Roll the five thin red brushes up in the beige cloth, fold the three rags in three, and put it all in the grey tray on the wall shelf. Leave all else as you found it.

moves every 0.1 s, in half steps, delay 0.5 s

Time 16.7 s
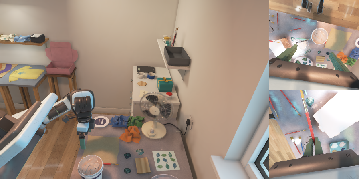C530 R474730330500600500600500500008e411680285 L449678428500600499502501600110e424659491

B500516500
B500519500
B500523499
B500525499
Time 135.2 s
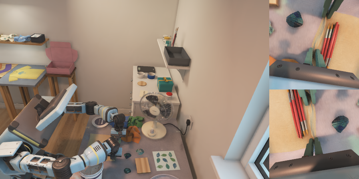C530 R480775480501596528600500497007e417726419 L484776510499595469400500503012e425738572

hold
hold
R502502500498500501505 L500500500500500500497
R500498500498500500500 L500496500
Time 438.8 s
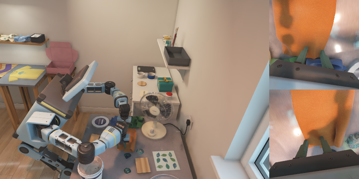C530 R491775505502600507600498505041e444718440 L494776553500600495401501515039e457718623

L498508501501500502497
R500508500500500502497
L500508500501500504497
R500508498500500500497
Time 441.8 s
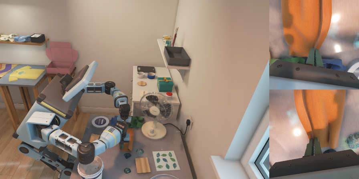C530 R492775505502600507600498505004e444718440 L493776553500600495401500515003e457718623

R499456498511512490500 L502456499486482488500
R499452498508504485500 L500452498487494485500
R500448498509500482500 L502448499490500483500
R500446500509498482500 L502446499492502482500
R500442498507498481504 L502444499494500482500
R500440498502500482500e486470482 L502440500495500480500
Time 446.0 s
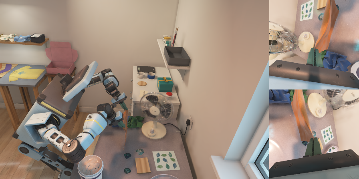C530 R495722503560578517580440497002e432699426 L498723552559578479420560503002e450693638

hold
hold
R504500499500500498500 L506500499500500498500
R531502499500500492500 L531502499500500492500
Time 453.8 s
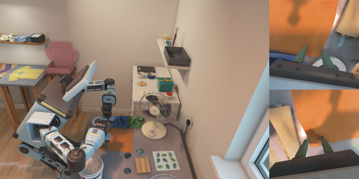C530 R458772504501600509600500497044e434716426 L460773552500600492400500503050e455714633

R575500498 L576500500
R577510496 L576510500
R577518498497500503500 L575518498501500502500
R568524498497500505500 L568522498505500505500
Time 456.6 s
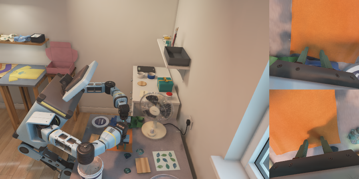C530 R491776503501600506600500497038e443718439 L492776551500600494400500503038e457717622

R499508498500500500497
L500506500500500500497
R500508498500502502497
L502508500500500502497
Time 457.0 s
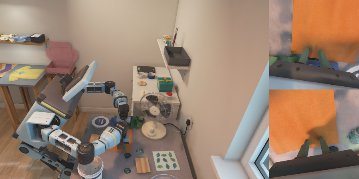C530 R491776503500600506600500497032e443717439 L492776551500600494400500503033e457717622

R500508500500500500497
L500506502500500500497
R500508498502500500497
L500508500500500500497
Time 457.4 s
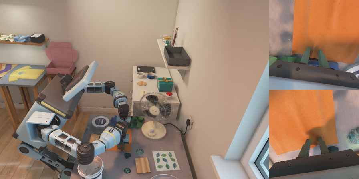C530 R491776503501600506600499497027e443718439 L492776551500600494400500503027e457717623

R500508498500500502497
L500508500500500502497
R500508500500500500497
R500508500500500500500 L502508500500500500497
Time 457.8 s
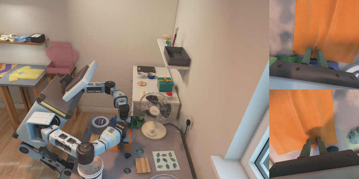C530 R491776503501600506600499497021e443718439 L492776551500600494400500504021e457717623

R498508500500500500497
L500508502500500500497
R500508498500500502497
L500508500501500502497
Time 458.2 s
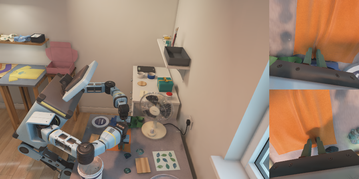C530 R491776503500600506600500497016e443718439 L492776551500600494400500504016e457717623

R500508500500500502497
hold
R498508500500500500497 L500508502500500500497
hold
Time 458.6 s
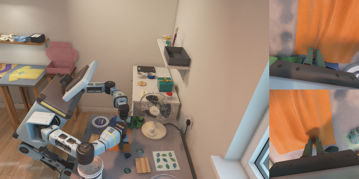C530 R491776503501600506600499496011e443718439 L492776551500600494400501504010e457717623

hold
L498508501
R497508497
R494508499500500502508 L496508501500500502508
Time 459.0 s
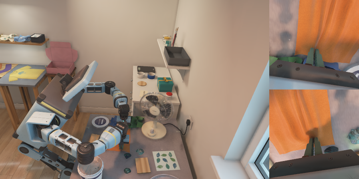C530 R491776503500600506600500496003e443718439 L492776551500600494400500504003e457717622

hold
R494508499 L493508502
R494508499
R494508499 L494508501
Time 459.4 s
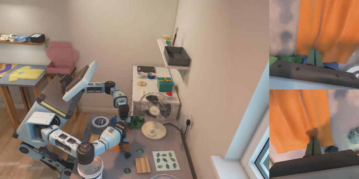C530 R491776503501600506600499497002e443718439 L492776551500600494400501504002e457717622

R494508499 L494508501
R494508499
R494506499 L495508503
R494506501 L493508502
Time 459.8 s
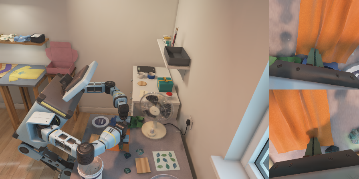C530 R490776503501600506600500496003e443718438 L492776551500600494400500504003e457717623

R494508501
R494508499 L494508501
R494506499
L494508501
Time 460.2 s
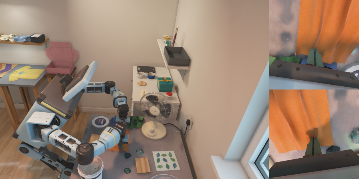C530 R489776503501600506600500496003e443718438 L491776551500600494400500504003e457717623

R494506499 L493508502
R494506499
R494506499 L495508503
R494506499 L495508503
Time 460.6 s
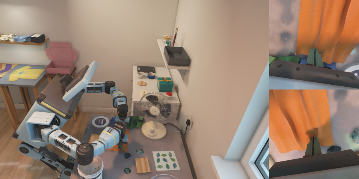C530 R488776503501600506600500496003e443718438 L490776551500600494400500504003e457717624

L494508501
R496506499 L494508501
R494506499
R494506499 L495508503
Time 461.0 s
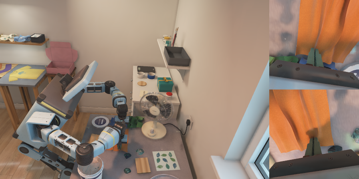C530 R488776503501600506600500496003e442718437 L489776551500600494400500504003e457717624

R494506499 L493508502
hold
hold
hold
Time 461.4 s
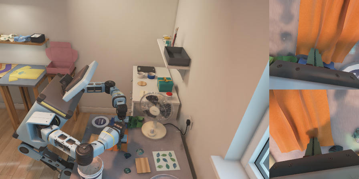C530 R487776503501600506600500496003e442718437 L488776551500600494400500504003e457717624

R498494500504500501507e496490493 L500494502498500501507
R498480500506500501500 L500480502496500501500
R498470500508500500500 L500470500492500500500
R496468501506500499500 L498468500492500500500
R496468501506500499500 L500468502494500501500
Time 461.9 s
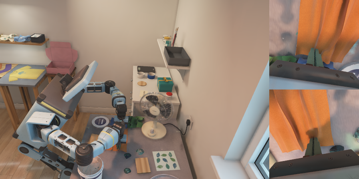C530 R486776503501600506600500496003e442718437 L488776551500600494400500504003e457717625

R496468501506500499500 L500468500494500501500e498482510
R494468499 L496468499
R492466500502500500500 L494468501
R489468501 L491468502
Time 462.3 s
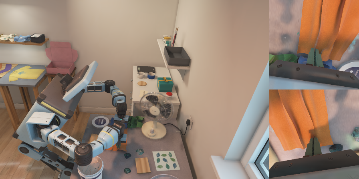C530 R486771503500599510600500496003e441715434 L487772552500599490400500504003e456715627

R485470501 L491468502
R484472500499500496500 L487472501500500498500
R482474500499500494500 L485476501499500494500
R477480501500500492500 L484482500500500490500
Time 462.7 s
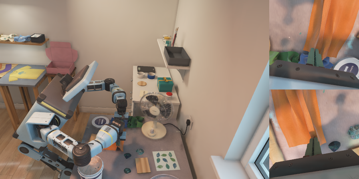C530 R484764503501599514600500496003e439713432 L487765552500599486400500504003e456712629

R475488500500500490500 L482488500500500490500
R475498502499500487500 L479498501499500487500
R477506502500500484500 L479506501500500484500
R475514502500500482500 L479514501498500481500
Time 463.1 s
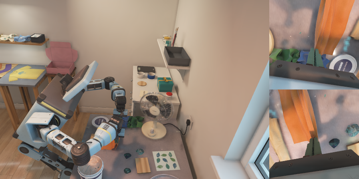C530 R481758503503599514600498496003e438710431 L484759552501599486400501504003e455708631

R473520500500498482500 L477518501498500481500
R475524500498500481500 L475522502498500483500
R477526502498500483500e489504487 L477526501500500482500
R475528502498500483500 L477528501500500482500
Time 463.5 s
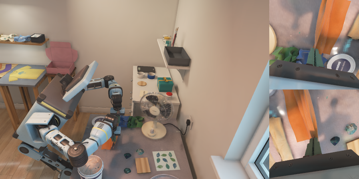C530 R476756503511598513599489496003e435709427 L480757552510598486401511503003e454707634

R477526501500500484500 L477526501500500484500
R485516501500500490500 L485518501499500489500
hold
hold
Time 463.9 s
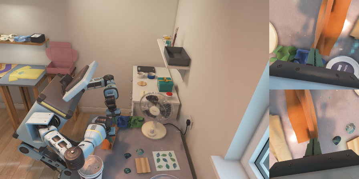C530 R471760503525596513597475496003e432711423 L475761552523596485403524503003e453708636

R500500500
hold
hold
R498500500500500498500
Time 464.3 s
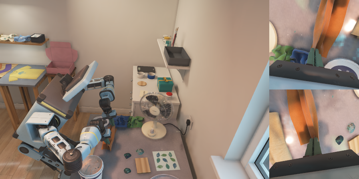C530 R467765504534593513594466497003e430713422 L472766552533593485406534503003e453710637

hold
hold
hold
hold
hold
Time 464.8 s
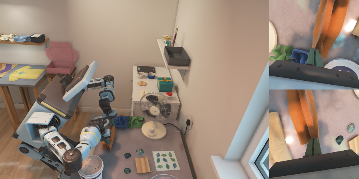C530 R467765504534593513594466497003e430713422 L472766552533593485406534503003e453710637

R498500500 L498500501
R484502500499500496500 L485502501501500496500e500494498
R468506503499500494500 L471506501500500492500e500494498
R465516502498500493500 L467516500502500492500
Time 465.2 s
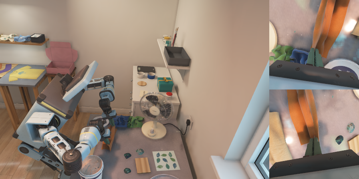C530 R467765504534593513594466497003e430713421 L472766552533593485406534503003e453710637

R471524501497502495500 L475524502503498495500
R481526502497502497500 L482528500505498497500
R487524501496502499500 L487524501
R492516500 L492514500
hold
